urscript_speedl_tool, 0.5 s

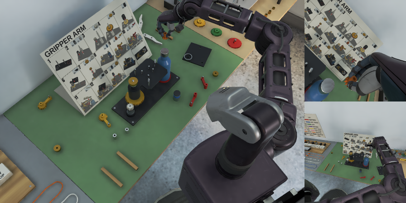R 48 790 791, 0 100 0, -82 0 57, 6, tips 13 30 104, 20 48 105, 5 49 104, -8 35 47, -18 35 42. Base. Camera 1022, 0 85 53, 100 0 0

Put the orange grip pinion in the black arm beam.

speedl(in_tool([0.226, 0.032, 0.001, 0.00, 0.02, 0.15]), a=5)
rq_move(255)
set_thumb([0.000, 0.000, 0.000])
set_index([0.000, 0.000, 0.000])
set_middle([0.000, 0.000, 0.000])
set_ring([0.000, 0.000, 0.000])
set_little([0.000, 0.000, 0.000])
set_base([0.000, 0.000, 0.000])
